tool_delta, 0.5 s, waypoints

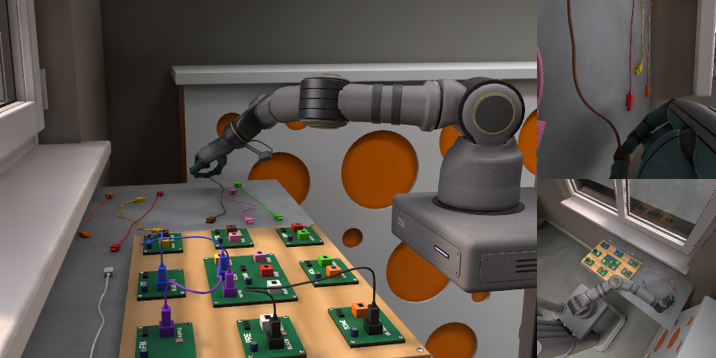R -152 300 1370, -29 79 54, -88 0 -47, 3, tips 15 27 90, 15 49 91, 6 38 53. Base. Camera 1133, 0 22 98, 100 1 0

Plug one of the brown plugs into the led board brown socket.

R475500469500500500498t500503499i501497498m500500500
